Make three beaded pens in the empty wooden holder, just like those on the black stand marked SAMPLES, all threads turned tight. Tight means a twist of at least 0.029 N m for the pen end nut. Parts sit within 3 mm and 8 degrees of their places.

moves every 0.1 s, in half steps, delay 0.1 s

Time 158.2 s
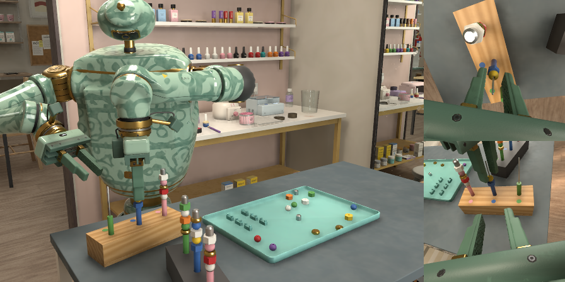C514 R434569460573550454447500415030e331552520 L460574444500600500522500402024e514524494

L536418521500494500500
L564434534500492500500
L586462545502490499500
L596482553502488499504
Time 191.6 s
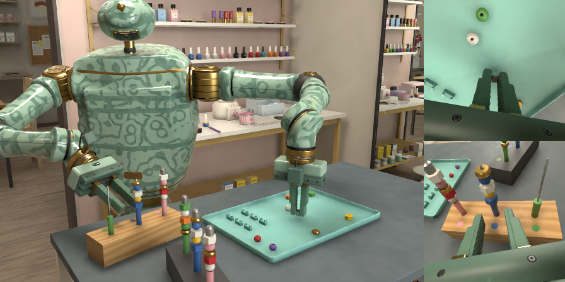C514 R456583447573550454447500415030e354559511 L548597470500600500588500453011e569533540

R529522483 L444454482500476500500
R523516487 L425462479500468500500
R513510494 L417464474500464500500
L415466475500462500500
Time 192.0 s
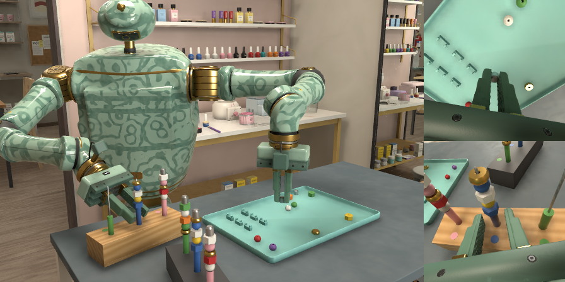C514 R462587443573550454447500415030e361560509 L536588466500600500596500471011e567530534

L415466475501462502500
L415466475501462502500
L417466474500462500500
L418466476500462500500
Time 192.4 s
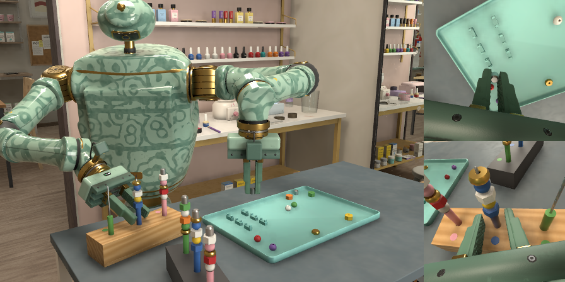C514 R462587443573550454447500415030e362560509 L518580461500600500600500498011e560525523

L418466476500462500500
L417466474498464501500
L418466476498464501500
L418466476500462500500
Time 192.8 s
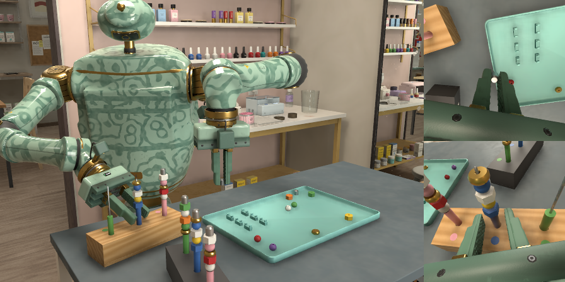C514 R462587443573550454447500415030e362561509 L501572456500600500597500525011e549519513

L415466475500462500500e430452461
L415466475500464500500
L417464477498464501500
R500502500 L417464477498462501500
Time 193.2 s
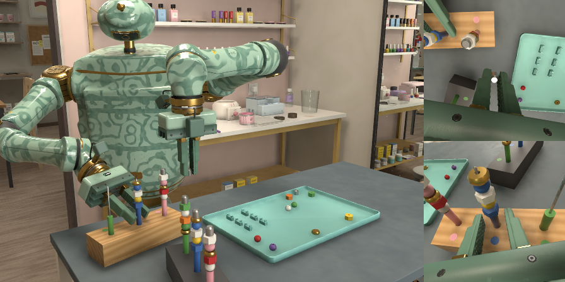C514 R462587443573550454447500415030e362560509 L484565451500600501587499550011e535511505

L418466476500462500500
L418468476499464498500
L426474480499468498500
L440482483498474501500
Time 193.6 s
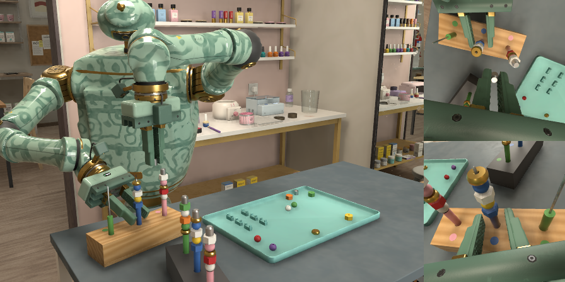C514 R462587443573550454447500415030e362560509 L467558446500600501570499571011e518505499

L463500489498484501500
L482516495498492501500
L494516499
hold
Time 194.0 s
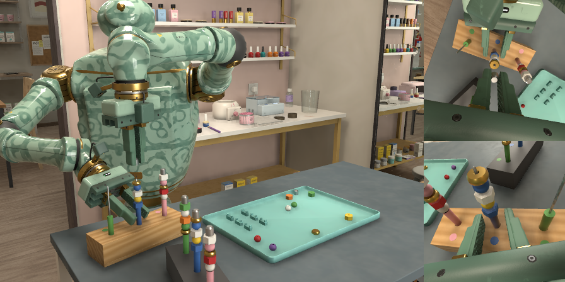C514 R462587443573550454447500415030e362560509 L460558443500600500562500578011e509504497

L501502502500500500500
hold
L499504503
L499512503
L501524504
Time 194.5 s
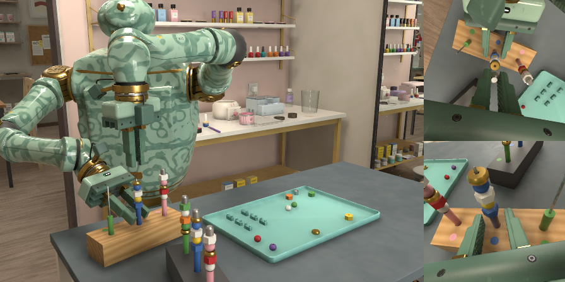C514 R462587443573550454447500415030e362560509 L460559443500600500562500578011e509504497

L502532503
L502532503
L499526503
L499518503
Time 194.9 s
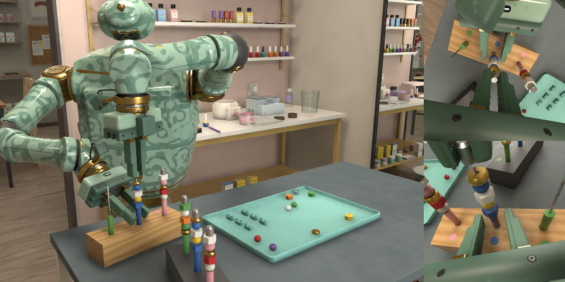C514 R462587443573550454447500415030e362560509 L460565444500600500562500578011e510507497

L499510503
hold
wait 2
L500504500
R501500502500500500479 L502504499
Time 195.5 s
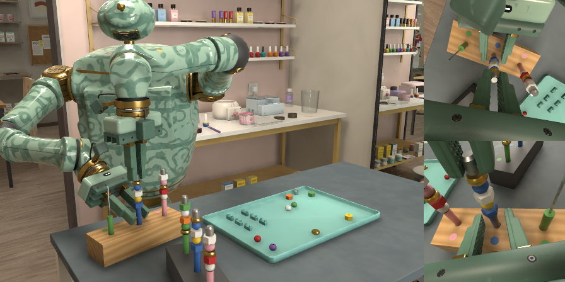C514 R462587443573550454447500415030e362560509 L460566444500600500562500578011e511508496

L502504499
R500502500
hold
L500504500500506500500
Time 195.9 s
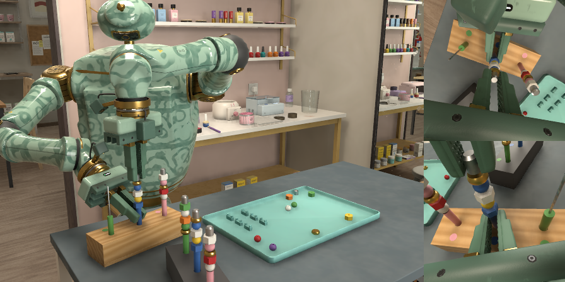C514 R462587443573550454447500415010e362560509 L460566444500600500562500578011e511508496

R501502502497500499497 L500504500500544500500
L500504500500588500500
L502504499498610501500
L502504499499614503500
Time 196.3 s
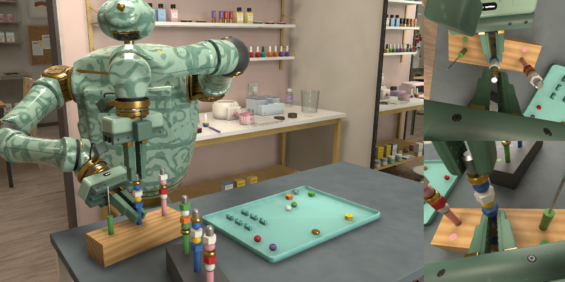C514 R462587443573550454446500416010e362561509 L460566444500600500583500555011e511510496

L502504499498614501500
R501502502500498500500 L502504499498614501500
L502504499500616500500
L502504499500614500500
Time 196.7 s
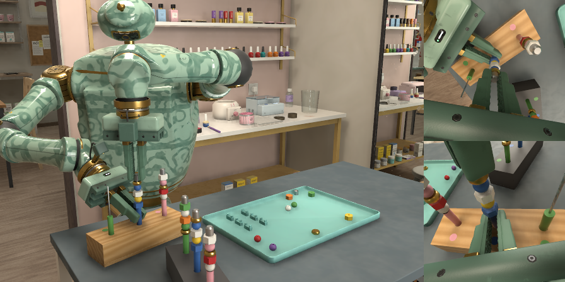C514 R462587443574550454447500415010e362561509 L460566444500600500597500477011e513517494

R498502501498500501500 L500504500498614501500
L500504500498616501500
L502504499498614501500
L502504499500616500500
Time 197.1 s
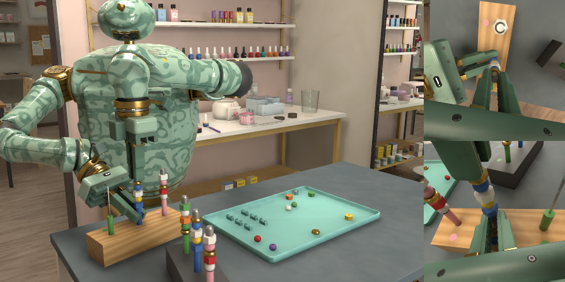C514 R462587443574550454447500415010e362561509 L460566444500600500550500413011e513523493

L502504499500616500500
L502504499500616500500
L502504499498614501500
L502504499498614501500
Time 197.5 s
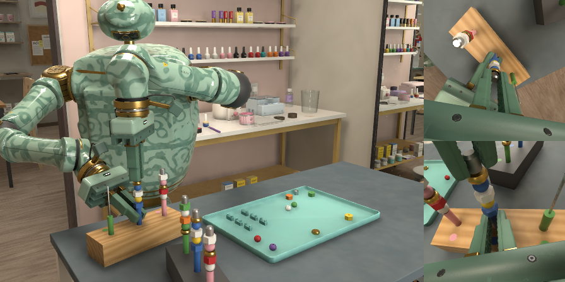C514 R462587443574550454447500415010e362561509 L460566444500600500470501405011e511529493

L502504499500616500500
L502504499500614500500
L502504499500614500500e493510500
R499502503 L503504501500618500500e498500501
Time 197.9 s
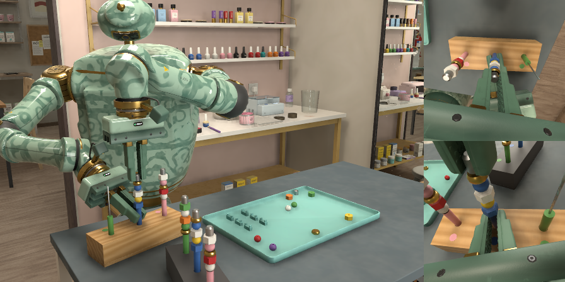C514 R462587443574550454447501415010e362561509 L460566444500600500410500456011e510535492

L503504501500616500500e500492500
L502504499500614500500e500492500
L502504499500616500500e497498499
L502504499500616500500e500496500
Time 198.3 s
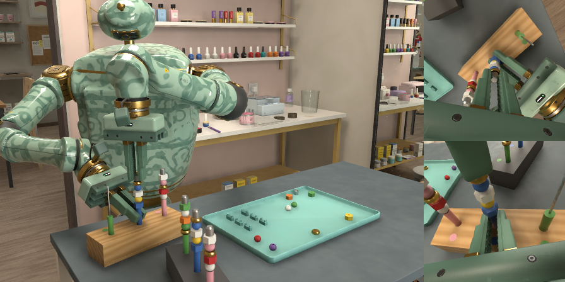C514 R462587443573550454447500415010e362560509 L460566444500600500407500536011e510535493

L502504499500616500500e500494500
L502504499500614500500
L502504499500614500500
L502504499498606501510
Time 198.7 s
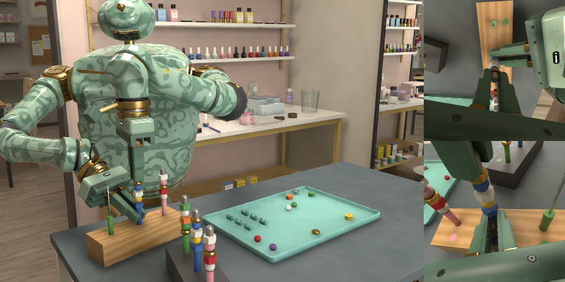C514 R462587443573550454447500415010e362560509 L460566444500600501464500593011e509536492

L502504499498570501500
L500502500500526500500
hold
L500500500500492500500
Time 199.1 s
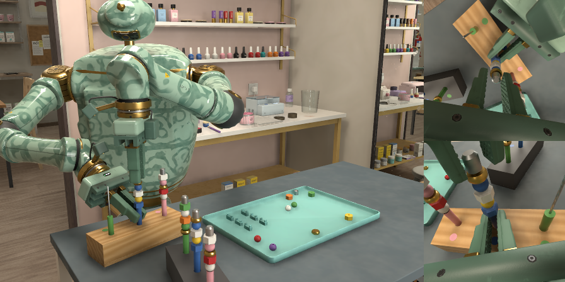C514 R462587443574550454447500415010e362561509 L460566444500600500514500599021e507540492

L501502502500454500500
L501502502499412498500
L499502503499390498500
L498500501500384500500
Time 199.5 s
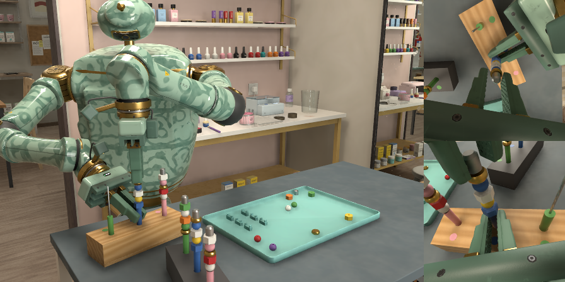C514 R462587443574550454447500415010e362561509 L460566444500600500484500599021e509538492

L500500500500386500500
L500500500500386500500
L499502503500384500500
L499502503500386500500
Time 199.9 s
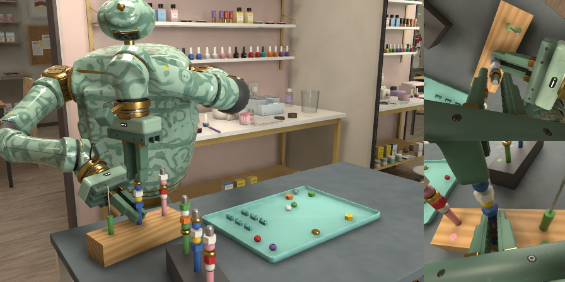C514 R462587443574549454447500415010e362561509 L460566443500600500416500554021e511531493

L499502503499384498500
L501500502499384498500
L500500500500386500500
L498500501500384500500
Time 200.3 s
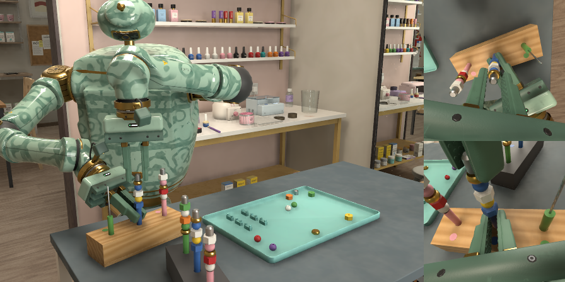C514 R462587443574549454447500415010e362561509 L460566444500600500403500475021e513525493

L499502503502386499500
L499502503502386499500
L500500500499384498500
L498500501499386498500
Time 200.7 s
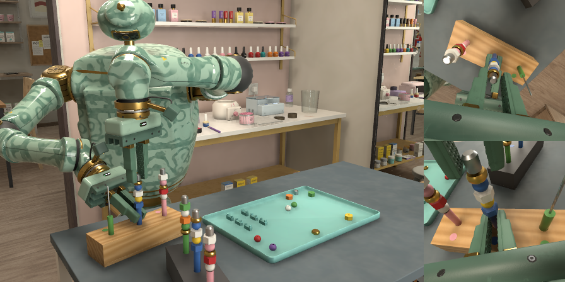C514 R462587443574549454447500415010e362561509 L460566444500600501454500411021e513519494

L499500503500386500500
L499502503500384500500
L499502503502386499500
L498502501502386499500
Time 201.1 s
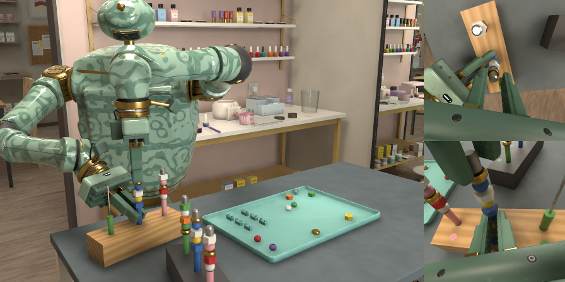C514 R462587443574549454447500415010e362561509 L460566444500600500534500406021e512513495

L498500501502386499500e488462511
L501500502499384498500
L501500502499386498500e496482505
L501502502500386500500e499496498
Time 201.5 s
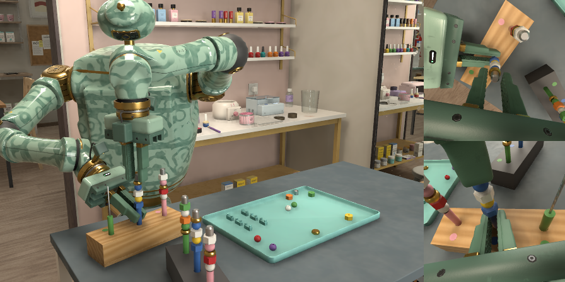C514 R462587443574550454447500415010e362560509 L460566444500600500592500462021e510507497

L500502500502386499500e497500499
L498500501501392497500e499498503
L499500503499432498500
L501504502500472500500
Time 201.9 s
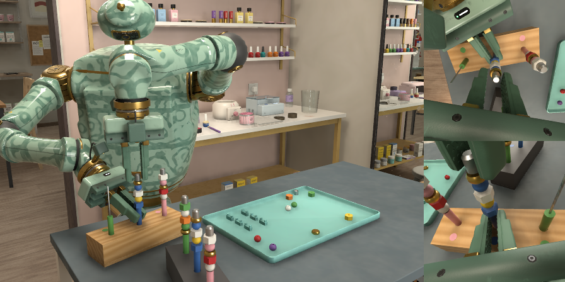C514 R462587443574550454447500415010e362560509 L460566443500600500592500540021e510507497

hold
hold
L499502503500500500479
hold
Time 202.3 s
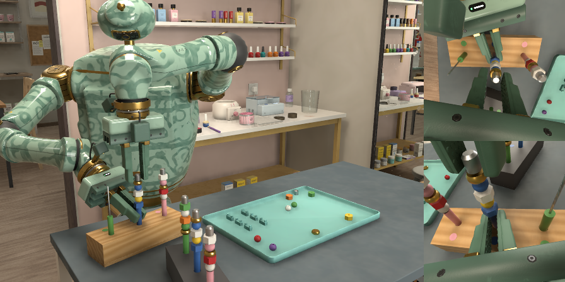C514 R462587443574550454447500415010e362560509 L460566443500600500586500551021e510507497

hold
hold
L500500500500508500500
L500500500498546501500
